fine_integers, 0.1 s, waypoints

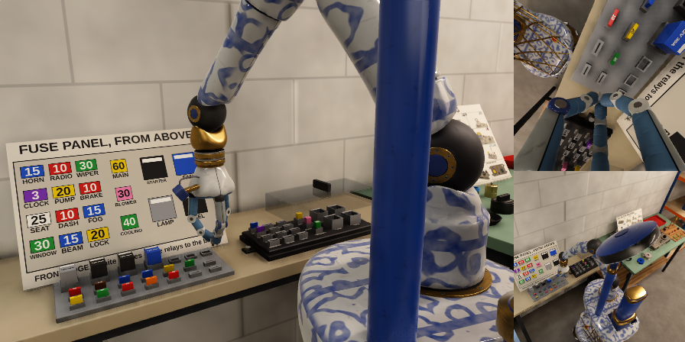R 370 268 69, 0 0 -100, 98 20 0, 2, tips 0 -10 146, 7 6 144, -6 5 144. Base. Camera -384 394 376, 94 -27 -22, -29 -96 -3
36951,26786,6905,19888,24267,-28,163,0,-997,14639,664,558,14428,-555,547,14449,0,0,0

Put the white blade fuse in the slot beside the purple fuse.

40274,17907,8351,19834,24274,-44,0,0,673,13699,-736,-442,13428,945,-553,13349,7,11,0
